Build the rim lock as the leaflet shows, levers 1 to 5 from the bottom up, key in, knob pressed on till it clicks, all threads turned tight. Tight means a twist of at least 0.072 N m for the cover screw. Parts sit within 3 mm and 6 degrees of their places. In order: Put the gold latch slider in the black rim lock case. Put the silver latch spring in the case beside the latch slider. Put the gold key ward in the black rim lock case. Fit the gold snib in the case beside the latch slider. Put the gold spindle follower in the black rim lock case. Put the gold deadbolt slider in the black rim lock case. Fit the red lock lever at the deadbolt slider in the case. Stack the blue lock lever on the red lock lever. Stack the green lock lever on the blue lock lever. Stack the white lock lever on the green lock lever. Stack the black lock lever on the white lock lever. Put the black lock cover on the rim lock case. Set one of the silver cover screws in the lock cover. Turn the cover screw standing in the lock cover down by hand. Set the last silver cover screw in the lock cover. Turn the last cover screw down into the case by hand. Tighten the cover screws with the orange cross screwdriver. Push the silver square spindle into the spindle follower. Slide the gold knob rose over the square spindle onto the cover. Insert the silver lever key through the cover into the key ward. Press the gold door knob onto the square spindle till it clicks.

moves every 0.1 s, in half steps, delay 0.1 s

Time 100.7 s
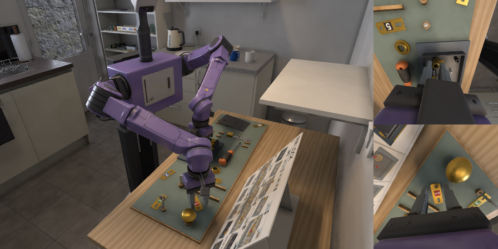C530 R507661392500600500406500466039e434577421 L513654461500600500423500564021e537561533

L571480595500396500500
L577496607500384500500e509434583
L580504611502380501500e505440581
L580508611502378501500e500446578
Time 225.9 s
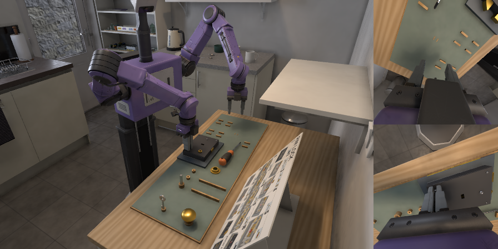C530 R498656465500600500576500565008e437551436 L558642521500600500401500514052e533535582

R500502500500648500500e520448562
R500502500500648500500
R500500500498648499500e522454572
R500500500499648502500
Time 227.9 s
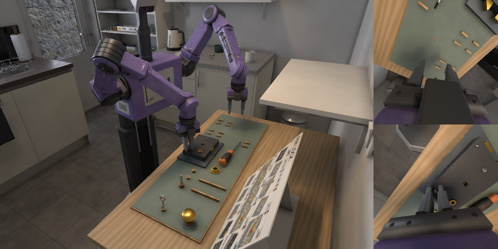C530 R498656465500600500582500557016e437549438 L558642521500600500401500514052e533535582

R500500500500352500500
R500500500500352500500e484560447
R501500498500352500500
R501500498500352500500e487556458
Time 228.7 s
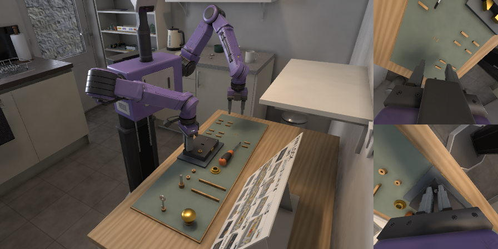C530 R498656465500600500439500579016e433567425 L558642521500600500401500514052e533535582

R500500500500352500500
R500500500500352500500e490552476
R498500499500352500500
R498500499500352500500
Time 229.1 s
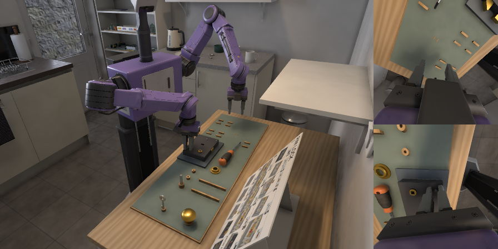C530 R498656465499600500401499510016e432575421 L558642521500600500401500514052e533535582

R498500499501352498500e492544486
R500500500500352500500
R500500500500352500500e493548487
R500500500500354500500
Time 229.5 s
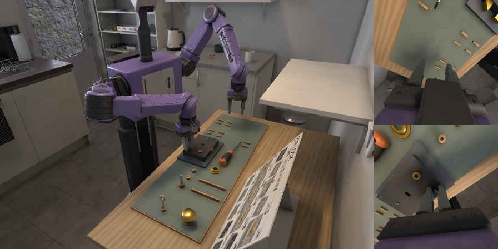C530 R498656465500600500424500435016e431581419 L558642521500600500401500514052e533535582

R500502500500354500500
R500502500500352500500e497540494
R500500500500352500500
R500500500500352500500e496544495
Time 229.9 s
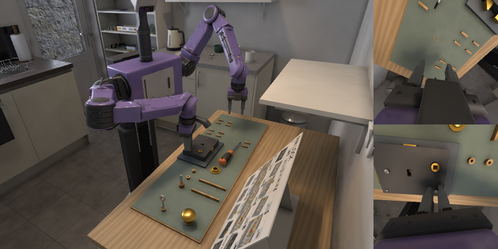C530 R498656465500600500495500400016e430588418 L558642521500600500401500514052e533535582

R500500500500352500500 Le500500500
R500500500502352501500e494546494
R500500500502360501500
R500502500500398500500
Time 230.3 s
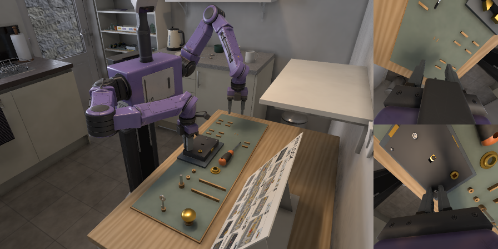C530 R498656465500600500568500427016e430594417 L558642521500600500401500514052e533535582

R500500500500440500500
hold
R500500500500492500485
hold
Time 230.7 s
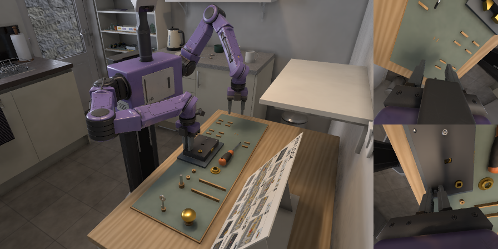C530 R498656465500600500585500447014e429596417 L558642521500600500401500514052e533535581

hold
hold
R500500500500508500500
R500500500500546500500
R500500500500588500500e500480500
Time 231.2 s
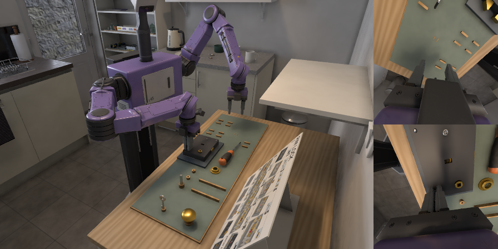C530 R498656465500600500584500445008e429595417 L558642521500600500401500514052e533535581

R500500500500622500500
R500500500500638500500e501466503
R500500500500646500500 Le499500502
R500500500500648500500e503464504
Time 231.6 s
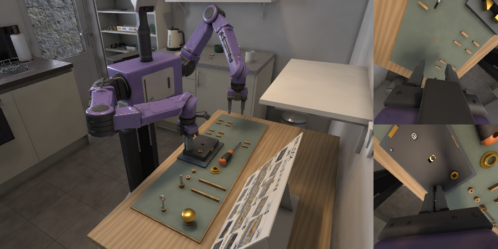C530 R498656465500600500534500406008e430590417 L558642521500600500401500514052e533535582

R500500500500648500500
R500500500500648500500e503462506
R499500502500648500500
R499500502500648500500e506460510
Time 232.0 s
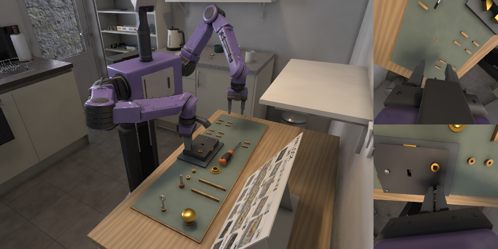C530 R498656465500600500456500410008e430584418 L558642521500600500401500514052e533535582

R499500502500648500500
R499500502500648500500e506462510
R499500502500648500500
R499500502500648500500
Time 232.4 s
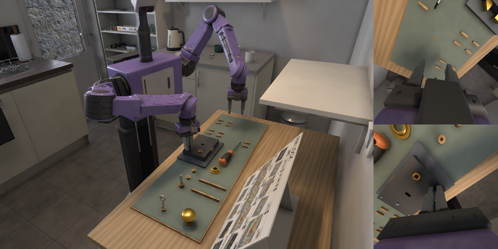C530 R498656465500600500404500471008e431577420 L558642521500600500401500514052e533535582

R501500503502648501500e509458517
R501500503502648501500
R501500503502648501500e511456522
R501500503500648500500
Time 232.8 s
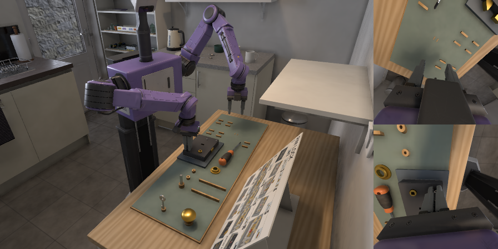C530 R498656465500600500413500549008e432570423 L558642521500600500401500514052e533535581

R502500501500648500500e510454526
R502500501500648500500
R502500501500648500500e511452529
R502500501500648500500
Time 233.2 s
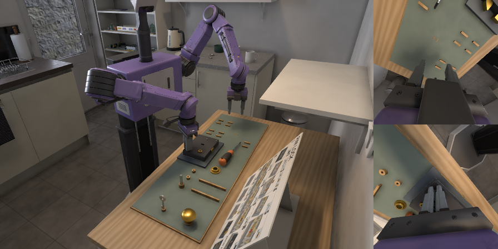C530 R498656465500600500476500597008e434562428 L558642521500600500401500514052e533535582

R502500501500648500500e514448540
R502500501500648500500
R502500501500648500500e516446550
R502500501500648500500
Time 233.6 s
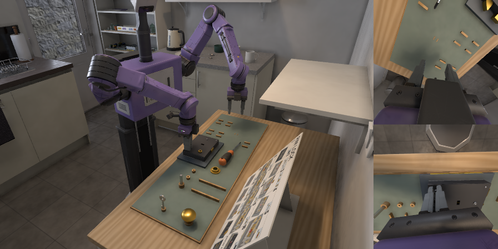C530 R498656465500600500554500584008e436553434 L558642521500600500401500514052e533535582

R502500501498648499500e518448558
R500500500498648499500
R500500500498648499500
R500500500500648500500e523452573
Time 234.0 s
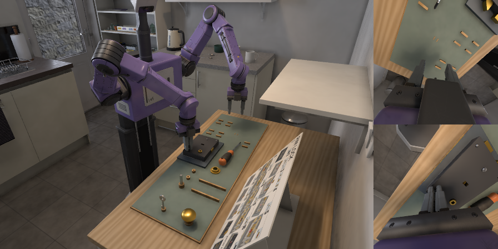C530 R498656465500600500598500519008e439545444 L558642521500600500401500514052e533535582

R500500500500648500500
R500500500500640500500
R500500500500602500500
hold
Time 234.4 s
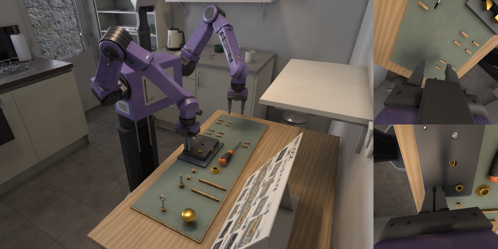C530 R498656465500600501583500444008e443538456 L558642521500600500401500514052e533535581

R499500497500524500500
hold
hold
hold
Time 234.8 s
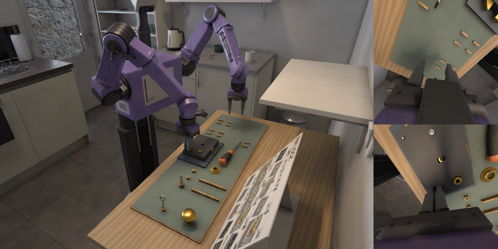C530 R498656465500600501572500431007e443537458 L558642521500600500401500514052e533535582

R498500499497500501510
R498500499497500501506
hold
hold
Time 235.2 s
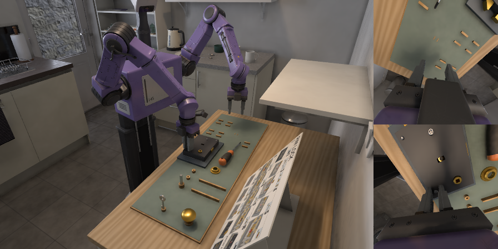C530 R498656465500600500572500430013e444537458 L558642521500600500401500514052e533535582

R500498500 L499500497
R501482498500498500500 L496502486505502498500
R499468497 L492504473510506499500e505504459
R499468497 L491504475510506499500e525520480
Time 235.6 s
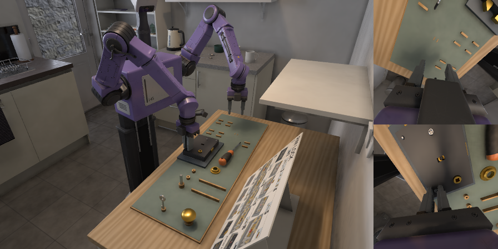C530 R498654465500600500572500431013e442536459 L558643520500600502401500515052e533535579

L492504482507504499500e550538517
Le569556548
Le576568561
Le577578564
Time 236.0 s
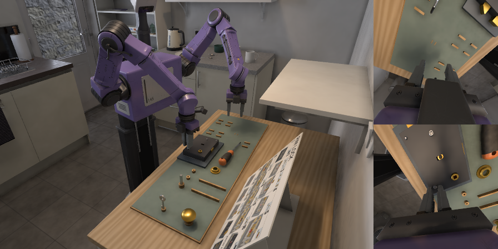C530 R498651465500600500572500431013e440536458 L557643517500600506401499517052e542542583

L503500499e572588559
Le568594554
Le560596548
Le553596541
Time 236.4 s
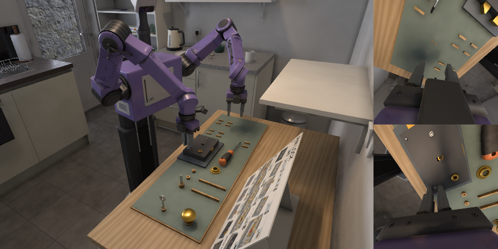C530 R498651465500600500572500431013e440536458 L557643517500600506401499517052e553556592

R501498498500498500500 L503500499501500498489e545592530
R493488471500480500500 L498504476511506497500
R482474435500456500500 L488508440524514495500
R472470399500432500500 L477512407535522490500
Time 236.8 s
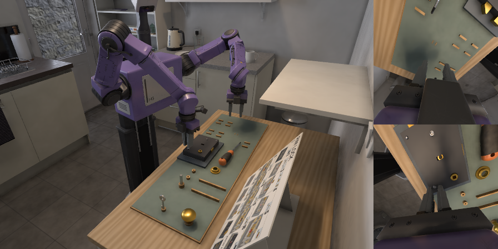C530 R497649462500600499578500437013e437536455 L557644515502599510402500519041e559565589

R464474377502418501500e412534403 L470514385543526489500
R461480368502412501500e407548400 L467516378544528488500
R462480367500410500500e408556407 L469516379543528485500
R463482369499408502500e411560418 L470516382542528482500
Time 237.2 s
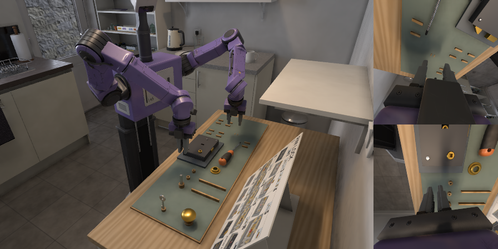C530 R492645442501600501598500479013e423542440 L553646496511594533406500533041e554562556

R461482368497408501500e418564429 L470514382542528482500
R461482366497408501500e424566439 L470514382540526481500
R462484364499408502500e433566449 L472514386537526479500e392584353
R463482369499410502500e442564456 L476514400531524481500e398592379
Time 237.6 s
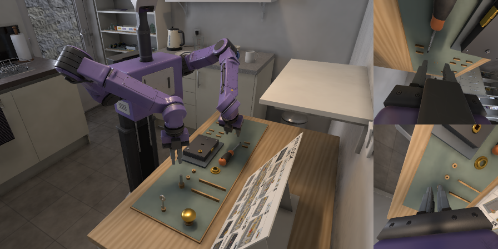C530 R486643421500600500596499529013e410552430 L548648478526582551411499546041e538570528

R465484378499414502500 L481514419525520484500
R469486391497424501500 L489516446516514488500
R474494407498436499500 L494520469509508491500
R482502435498454499500 L499516486
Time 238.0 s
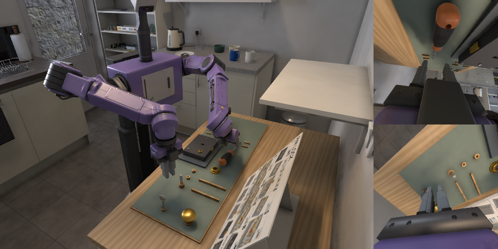C530 R481640403500600500574500567013e404561424 L546651467536574557416499554041e526583515

R489512462500472500500
R496512482
hold
hold
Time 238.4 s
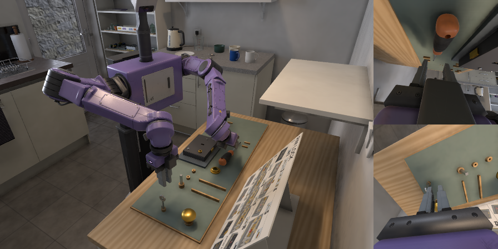C530 R480642398500600501566499575013e403563423 L546652466537573557416500554041e524585514

hold
hold
L502516501
L502532501500502500500
L501548503
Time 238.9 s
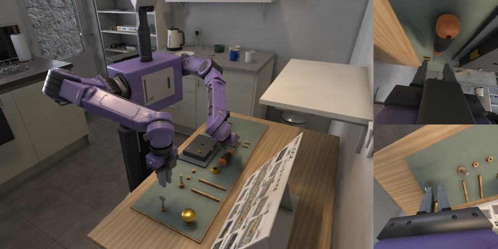C530 R479642397500600500566500575013e403563423 L546654467537573557416500554041e524586514

L501554503
L500550500
L500540500500502500500
L500526500
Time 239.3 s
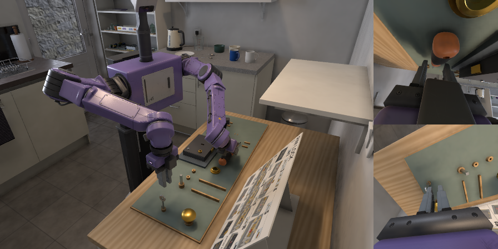C530 R480642397500600500566500575013e403563423 L546662467538573557416500555041e524591513

hold
R499500502
hold
hold
L500500500500500500460
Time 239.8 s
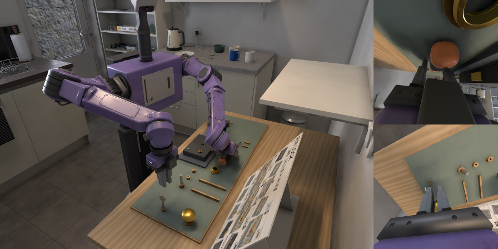C530 R479642398500600500566500575013e403563423 L546664467538573557417500555041e524592513

hold
hold
hold
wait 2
L500478500
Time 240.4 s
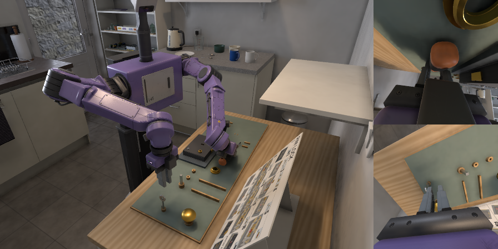C530 R479642398500600500566500575013e403563423 L546664467538573557417500555027e524592513

L497454501497500501500e513464510
L490418501493498505500e521430521
L478392506485498510500e532402536
L460378510473496519500e546380558
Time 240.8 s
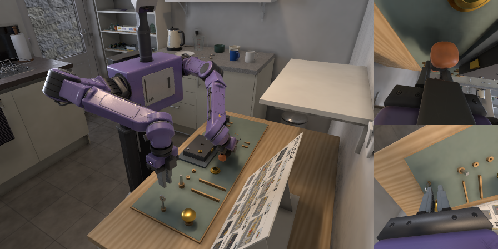C530 R479642397500600500566500575013e403564423 L545654467536576554417500555027e527583516

L441376511460494526500e556374580
L422386509448492535500
L408398506439490539500
L399410501435490542500
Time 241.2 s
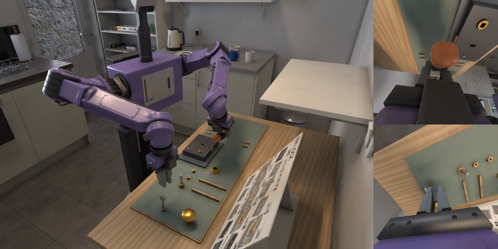C530 R479642398500600501566499575013e403564423 L535636468522591534415501552026e536564529

L397420495431490542500e570454612
L398430489430492543500
L402438487428492542500
L406444484428492542500
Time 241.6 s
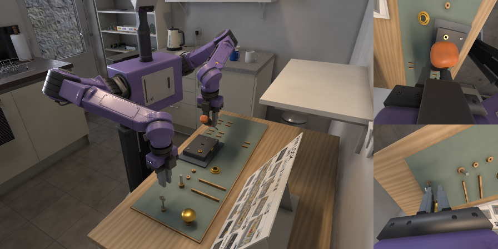C530 R479642398500600501566499575013e403564423 L519625467499600498412500548026e547558546

L409452486427490540500e559520595
R500500500 L416470487426490539500e558536590
L423492491427492537500
L434520495433494534500
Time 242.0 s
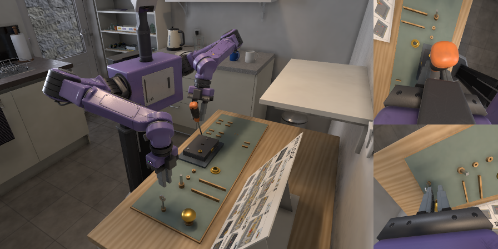C530 R479642398500600500566499575013e403564423 L505620464481589459410501543026e555562560

L445538499445496529500
L461544504463498521500
L475540504
L487526502490500506500
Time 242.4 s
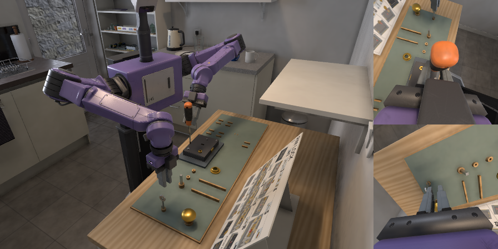C530 R480642398500600500566500575013e403564423 L499626464472574439409500541026e560568566

hold
L499506502
hold
hold
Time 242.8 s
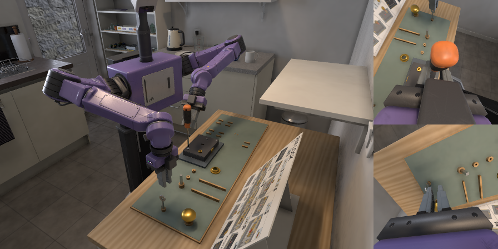C530 R479642398500600500566500575013e403564423 L498627464472573437409500541026e560568566

L500500500
hold
L499502497
L499504497
L499508497
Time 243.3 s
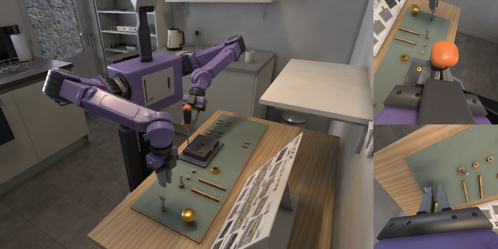C530 R479642398500600500566500575013e403564423 L498628464472573437409499541026e560568566

L501510498e503512495
L500512500
L500512500
hold
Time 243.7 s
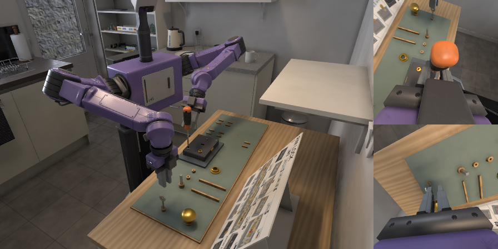C530 R479642398500600500566500575013e403564423 L498629464471573438409499541026e560570565

hold
hold
hold
L501510498503514499500
L501510498503530499500
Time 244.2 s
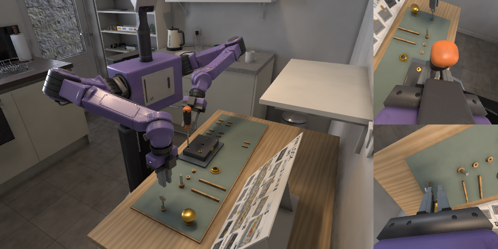C530 R479642398500600500566500575013e403564423 L498629464471572437409499541026e561570566

L501510498503542499500
L500510500500546500500
L500510500500548500500
L499508502498548499500
